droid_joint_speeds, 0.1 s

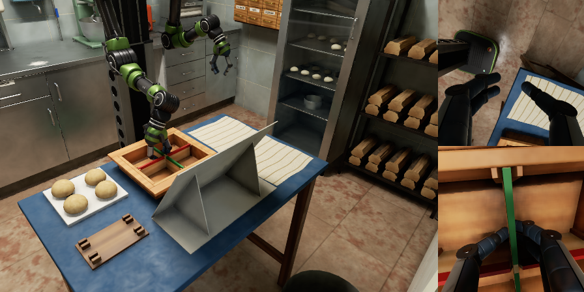R joints 5 20 66 -33 -84 -93, 584 -308 30, 0 13 -99, -1 99 13, 0, tips 0 -10 145, 12 7 146, -12 7 146. L joints -1 -20 140 -11 -81 -165, 371 233 209, 0 0 -100, 97 26 0, 32, tips 0 25 146, 12 -24 146, -12 -24 146. Torso joints 778. Base. Camera 1427 -855 731, -58 61 -54, 70 71 3

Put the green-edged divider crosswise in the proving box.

[0.00, -0.06, 0.48, 0.02, -0.35, -0.23, 1.00, 0.000, -0.023, 0.002, 0.000, 0.021, 0.001, 0.000, 0.021, 0.001, 0.00, 0.00, 0.00, 0.00, 0.00, 0.00, 0.75, 0.000, 0.000, 0.000, 0.000, 0.000, 0.000, 0.000, 0.000, 0.000, 0.000, 0.000, 0.000, 0.00]
